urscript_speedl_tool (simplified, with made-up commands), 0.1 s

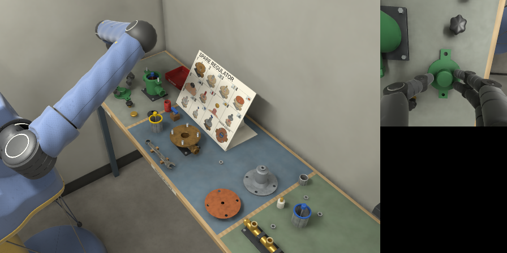R -390 1193 1586, 0 100 0, -82 0 -57, 44, tips 0 -34 177, 15 32 178, -15 33 178. Base. Camera 1233, -2 68 73, 100 2 0

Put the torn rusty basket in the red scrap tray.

speedl(in_tool([0.000, 0.001, -0.083, 0.00, 0.00, 0.00]), a=5)
rq_move(181)
set_thumb([0.000, 0.000, 0.000])
set_index([0.000, 0.000, 0.000])
set_middle([0.000, 0.000, 0.000])
set_base([0.000, 0.000, 0.00])
